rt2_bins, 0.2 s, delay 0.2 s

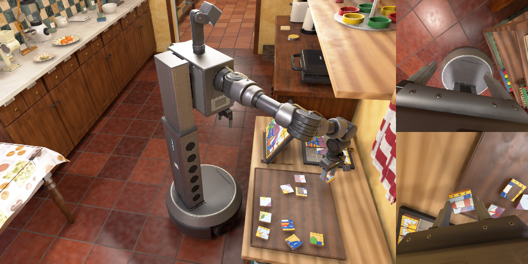R 301 -682 789, 0 0 -100, -100 10 0, 49. L 294 116 643, 0 0 -100, 0 -100 0, 110. Base. Camera -652 -1136 1826, 39 68 -63, 83 -55 -7

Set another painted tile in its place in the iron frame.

0 158 155 126 129 127 94 164 128 128 128 128 128 128 0 128 128 128
